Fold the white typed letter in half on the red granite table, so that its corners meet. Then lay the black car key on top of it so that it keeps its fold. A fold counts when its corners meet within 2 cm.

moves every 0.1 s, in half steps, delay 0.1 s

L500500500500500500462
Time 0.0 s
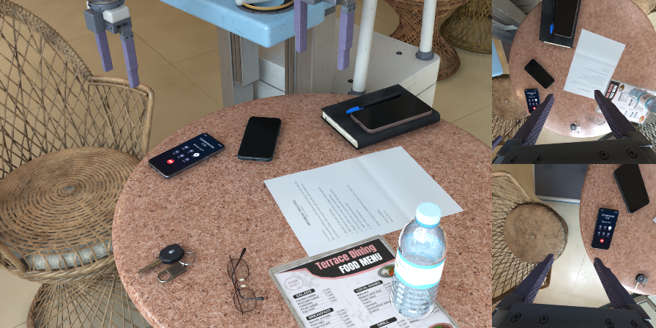C539 R437643499500600500570500428080e441534557 L530621470500600500569500428080e512518530

L502506499500496500500
L507514496500488500500
L511528491500478500500
L517540486500468500500
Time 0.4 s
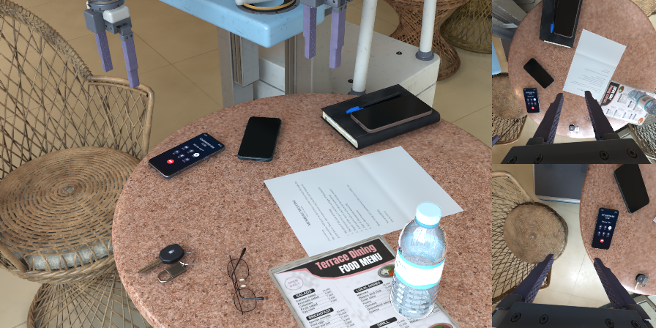C539 R437643499500600500570500428080e441534557 L531623470500600500574500432042e512518528

L521550484500462500500
L524554482500458500500
L524556482500456500500
L525558479500454500500
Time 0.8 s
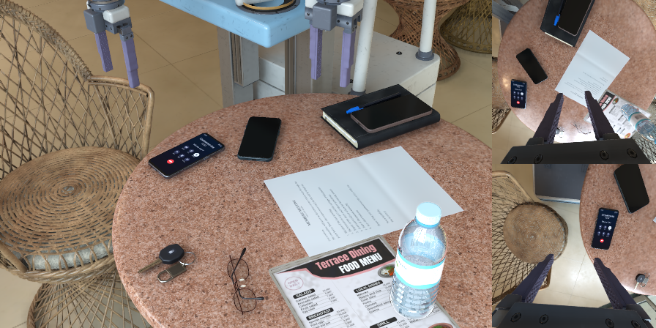C539 R437643499500600500570500428080e441534557 L535632467500600500588500452042e516520519

L525558479500454500500
L526558481499454498500
L524556482499454498500
L524556482499456498500
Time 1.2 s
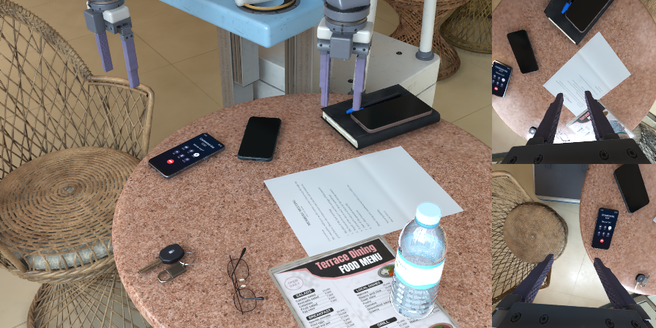C539 R437643499500600500570500428080e441534557 L539642463500600500598500478042e521524509

L524556482500456500500
L524556482500456500500
L522554483500454500500
L519550485500454500500
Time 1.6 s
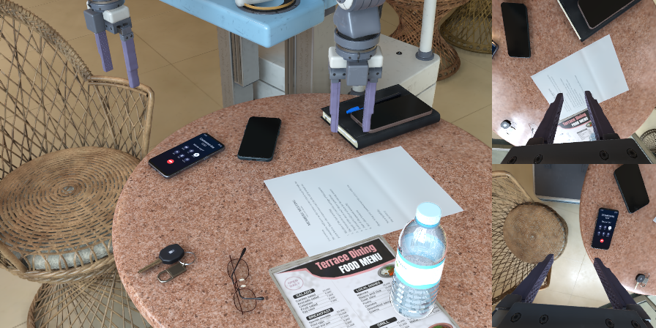C539 R437643499500600500570500428080e441534557 L543652460500600501600500505042e526530500

L515544487499456498500
L515540489497458499500
L513546490498466501500
L515556489500478500500
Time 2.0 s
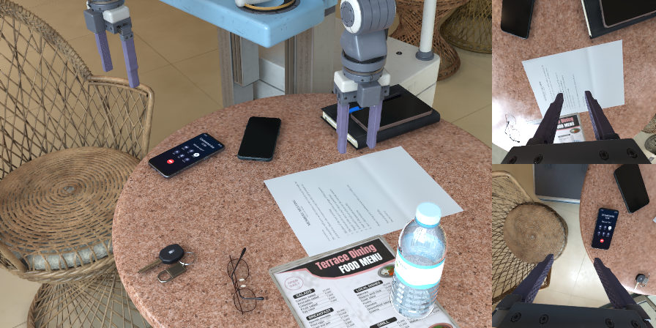C539 R437643499500600500570500428080e441534557 L546660458500600500595500530042e529535494

L512570489500488500500
L511578491
L508574493
L505564497
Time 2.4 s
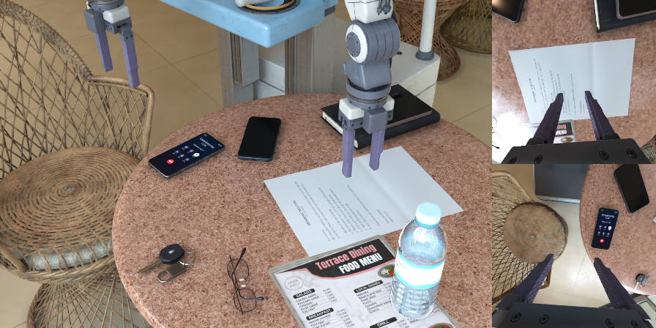C539 R437643499500600500570500428080e441534557 L548673456500600500593500536042e534543486

L502546499
hold
hold
hold
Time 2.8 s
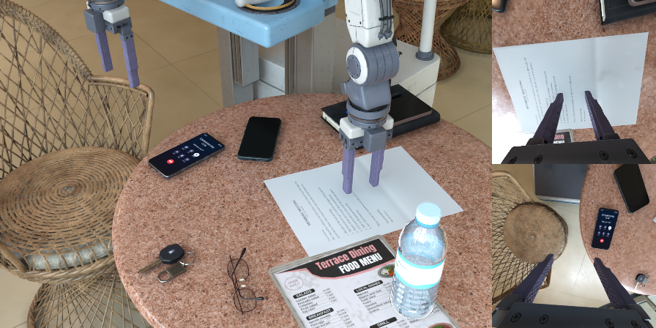C539 R437643499500600500570500428080e441534557 L548679456500600500594500535042e536548483

hold
L499508503
L499520503
L499526503
L501522502
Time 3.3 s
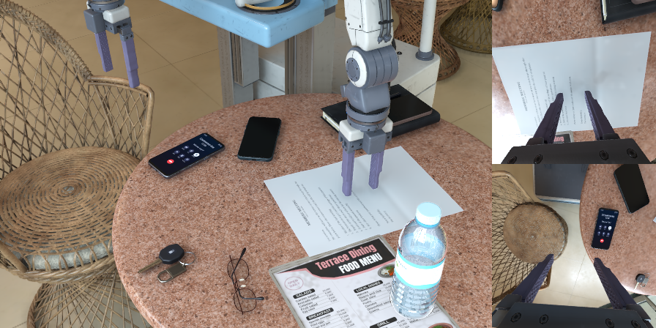C539 R437643499500600500570500428080e441534557 L548681456500600500594500535042e536549481

L500516500
L500510500
L500508500
L500506500
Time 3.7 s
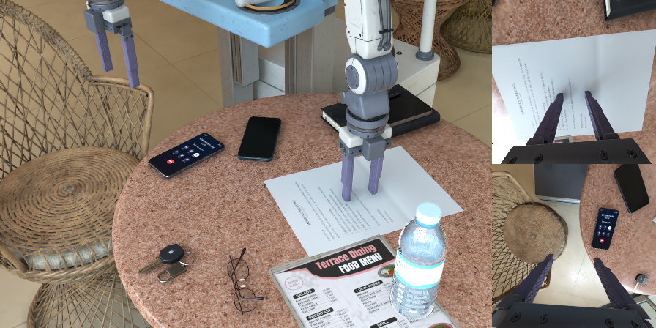C539 R437643499500600500570500428080e441534557 L548684456500600500594500535042e537551480

L500506500
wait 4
L500500500500500500497
L500502500
L500504500
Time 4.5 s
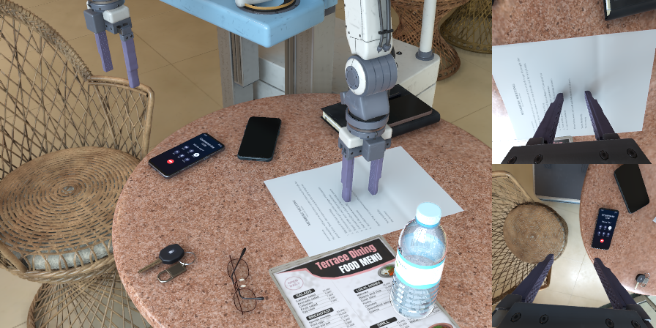C539 R437643499500600500570500428080e441534557 L548684456500600500594500535039e537551480

L501504502500500500497
hold
L499504503500500500497
hold
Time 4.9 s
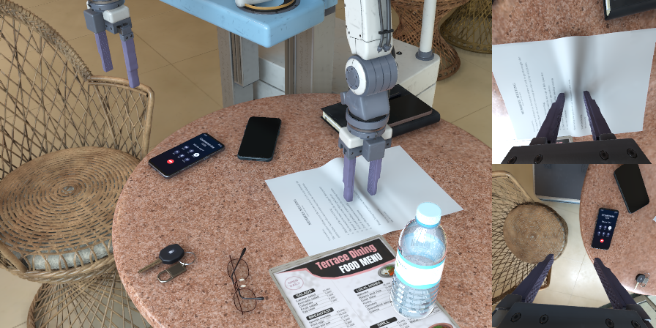C539 R437643499500600500570500428080e441534557 L548684456500600500594500535034e537551480

L498504501500500500497
hold
L500504500500500500497
hold
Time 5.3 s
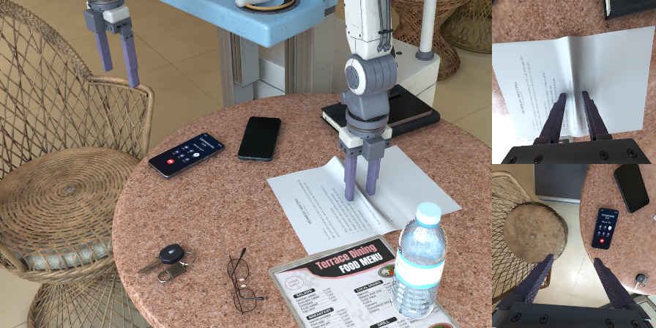C539 R437643499500600500570500428080e441534557 L548684456500600500594500535028e537551480

L501504502500500500497
hold
L499504503500500500497
hold
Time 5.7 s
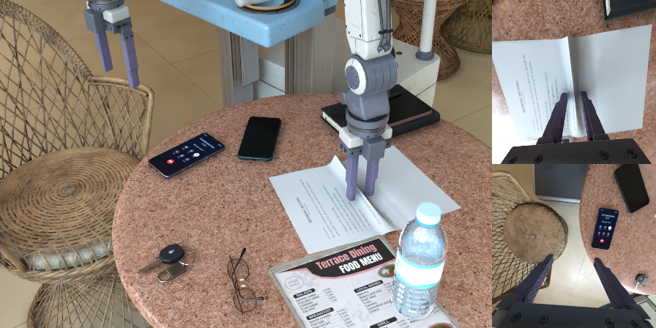C539 R437643499500600500570500428080e441534557 L548684456500600500594500535023e537551480

L498504501500500500497
hold
L500504500500498500497
hold
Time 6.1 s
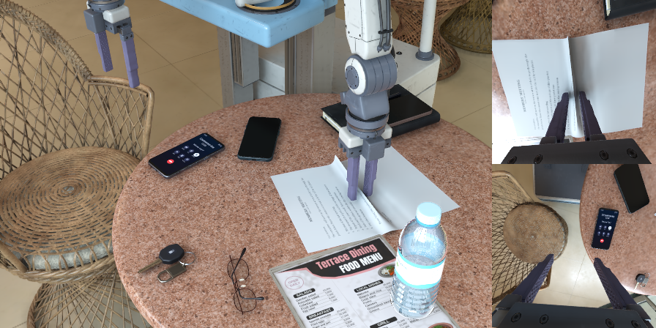C539 R437643499500600500570500428080e441534557 L548684456500600500594500535018e537551480

L500504500500500500497
hold
L498504501500500500497
hold
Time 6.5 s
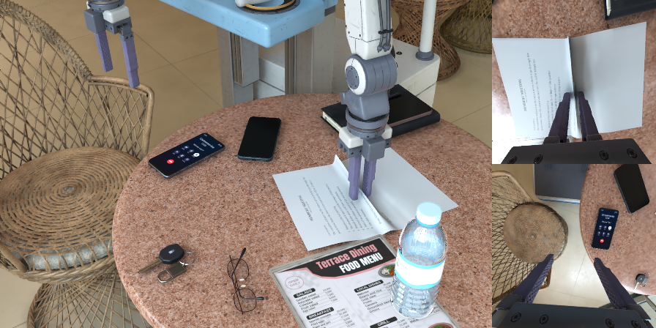C539 R437643499500600500570500428080e441534557 L548684456500600500593500535012e537551480

hold
hold
L501502502
L501498502
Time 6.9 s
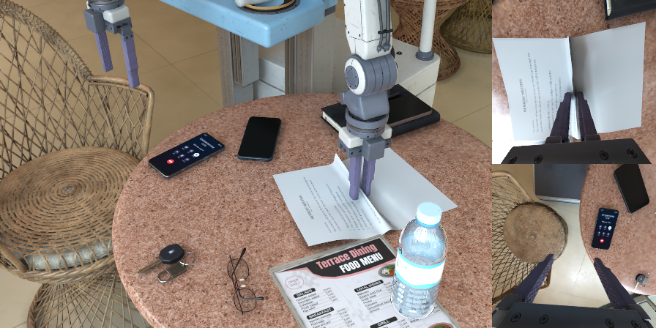C539 R437643499500600500570500428080e441534557 L548684456500600500593500536012e537551480

hold
hold
hold
L500500500500500500497
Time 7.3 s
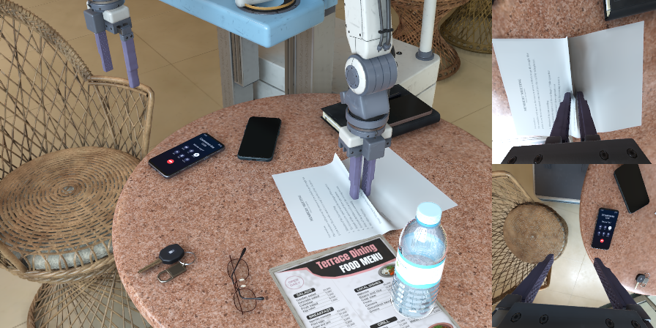C539 R437643499500600500570500428080e441534557 L548683456500600500593500536012e537551480

hold
L500500500500500500497
hold
L500500500500500500497
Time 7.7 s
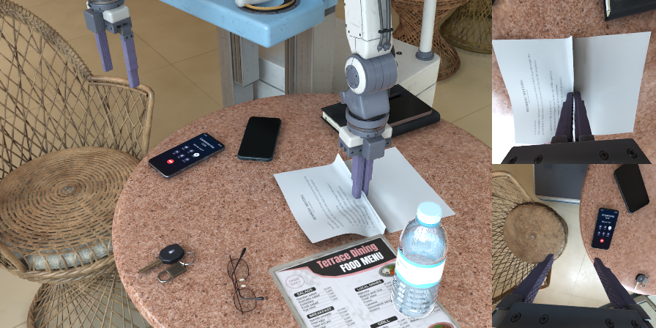C539 R437643499500600500570500428080e441534557 L548683456500600500593500536002e537551480

hold
hold
L499500505500500500506
L496498514
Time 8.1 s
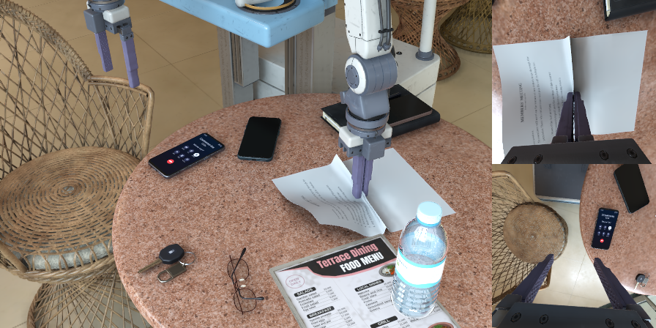C539 R437643499500600500570500428080e441534557 L548683456500600500593500536001e537551480

L494496517
L494494517502500499500
L495482515505500493500
L498466508508500482500
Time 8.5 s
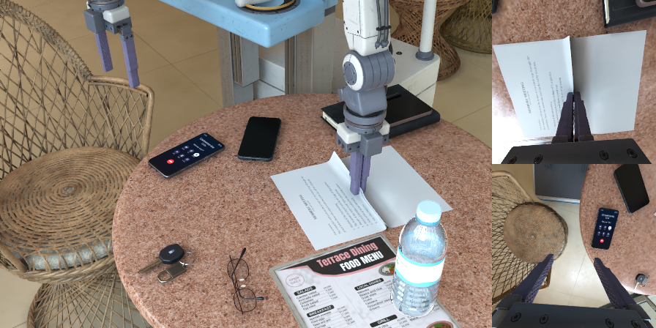C539 R437643499500600500570500428080e441534557 L547683459501600500593499536002e536549481

L500446504512500472500
L504434502514500464500
L505426501514500460500
L507424500515500457500
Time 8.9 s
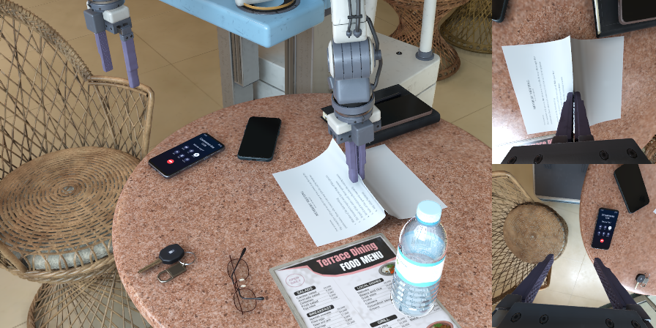C539 R437643499500600500570500428080e441534557 L547673460517598507592482535002e526542484

L507428500515500457500
L508436502515500457500
L508448502516500459500
L510460501516500459500
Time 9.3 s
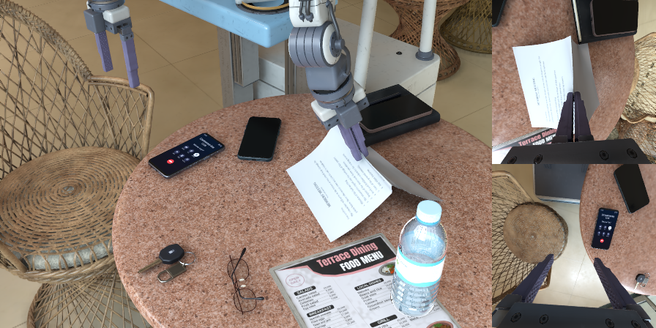C539 R437643499500600500570500428080e441534557 L548661461541590515584456532002e516539485

L511468503516500459500
L509472504515500457500
L509472504515500457500
L508474502516500459500
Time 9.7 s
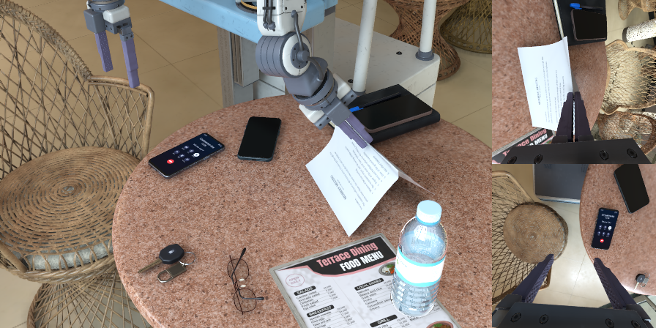C539 R437643499500600500570500428080e441534557 L550656461562575523570434527002e509543480

L508474502516500459500
L506474503516500459500
L506474503516500459500
L505474501516500459500
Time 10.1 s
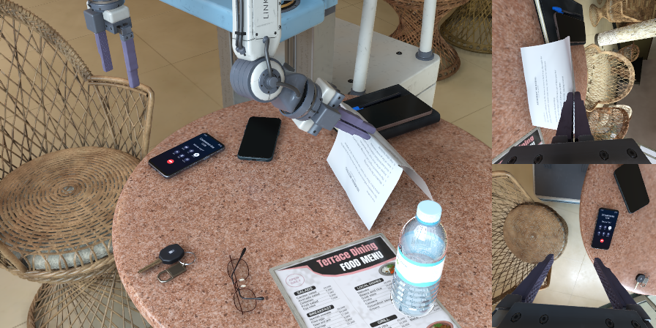C539 R437643499500600500570500428080e441534557 L551651462578555530552417520002e503551474

L505476501516500459500
L505476501514500460500
L504480502512500465500
L504484502511500471500
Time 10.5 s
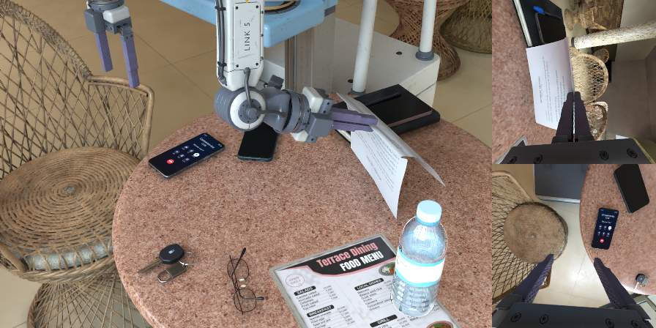C539 R437643499500600500570500428080e441534557 L552647462588532534530405511002e499560469

L503490501507500480500
hold
hold
hold
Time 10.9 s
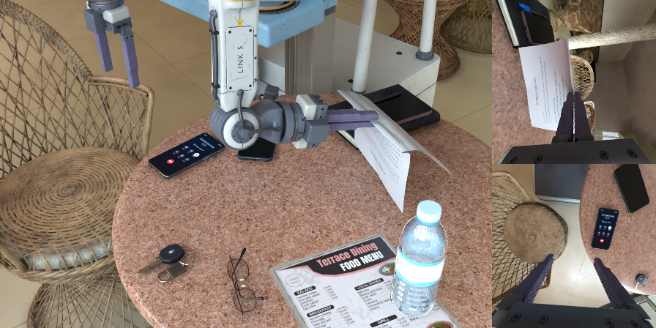C539 R437643499500600500570500428080e441534557 L553645462591521535519402508002e498564467

hold
hold
hold
hold
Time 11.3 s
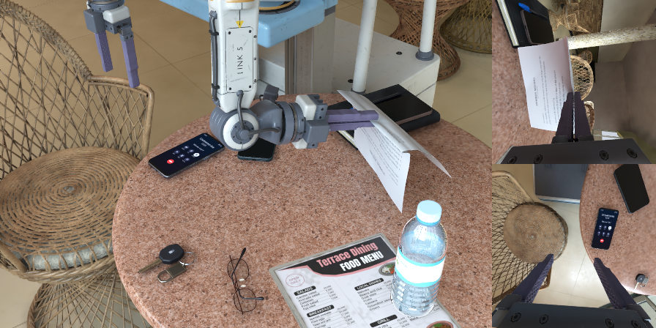C539 R437643499500600500570500428080e441534557 L553645462591521535519402508002e498564467

hold
hold
hold
L486512496
L472524491
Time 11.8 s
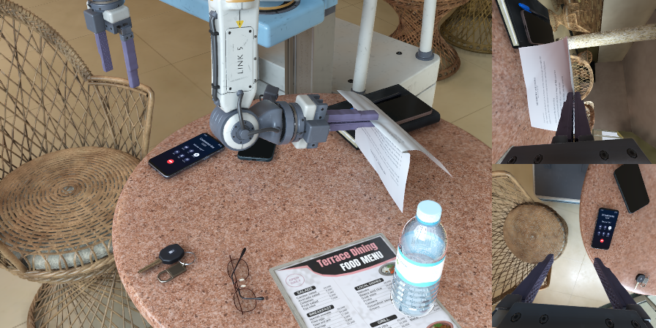C539 R437643499500600500570500428080e441534557 L553645462591521535519402508002e498564467

L453538483499500503500
L441544478499500505500
L432546474498500508500
L430546473495500512500
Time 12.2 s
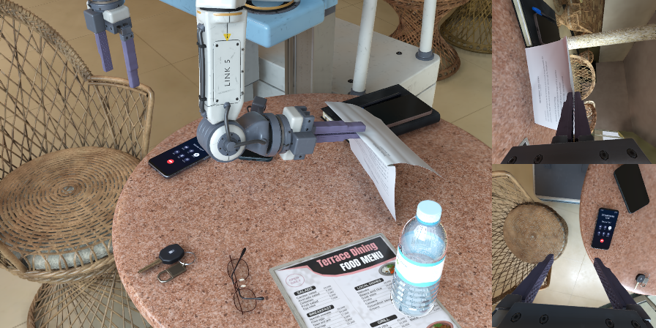C539 R437643499500600500570500428080e441534557 L544652459591523535521403508002e491571465

L432546474493500520500
L439550477490500527500
L445556481488500535500
L451560482485500538500
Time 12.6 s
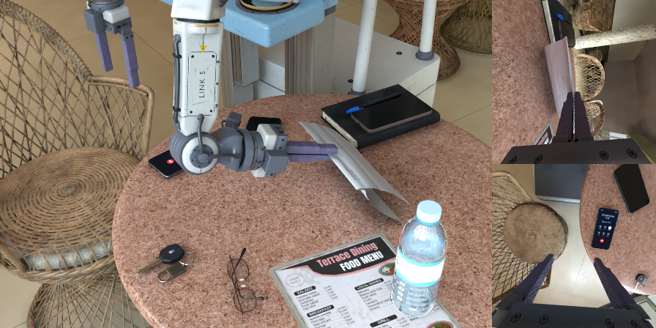C539 R437643499500600500570500428080e441534557 L533660455588535534532406512002e486573466

L456560484484500541500
L460556486483500542500
L467548487483500542500
L473540490483500542500
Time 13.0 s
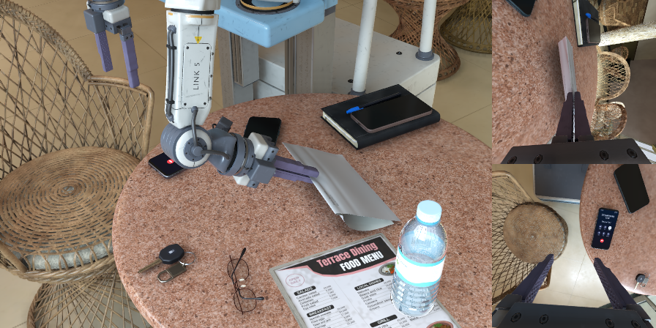C539 R437643499500600500570500428080e441534557 L525670452576558529554418521002e487568467

L480536493485500543500
L483532494485500543500
L485528495485500543500
L485526495484500541500
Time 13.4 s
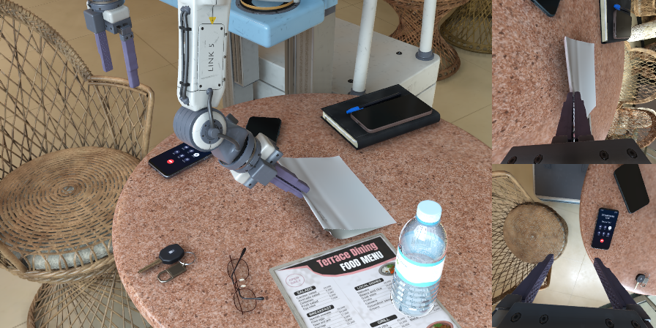C539 R437643499500600500570500428080e441534557 L522677450559577522572437528002e492561469

L488522495484500541500
L489518497484500541500
L492514498484500541500
L492512498484500541500
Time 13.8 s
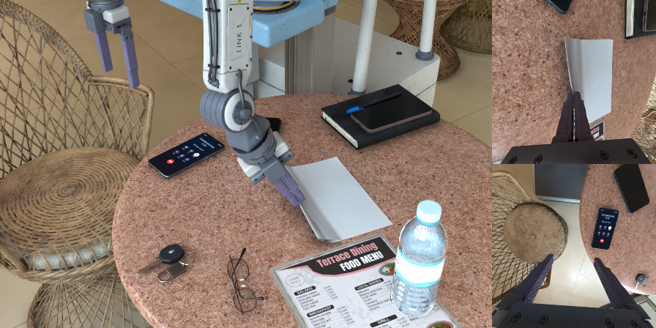C539 R437643499500600500570500428080e441534557 L520681450538591514585459533002e500555472

L494510497484500541500
L495508499485500543500
L495508499486500540500
L496506498486500536500
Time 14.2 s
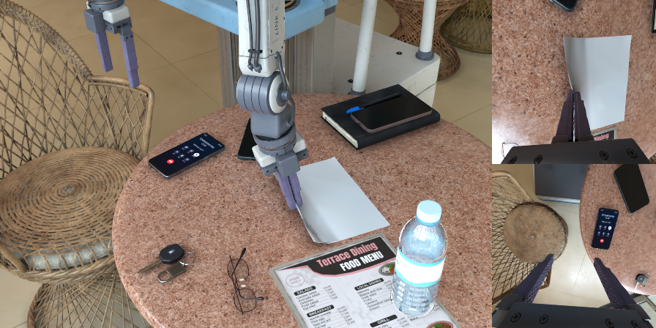C539 R437643499500600500570500428080e441534557 L518683449514599506592485535002e510551474

L498504497489500525500
hold
hold
hold
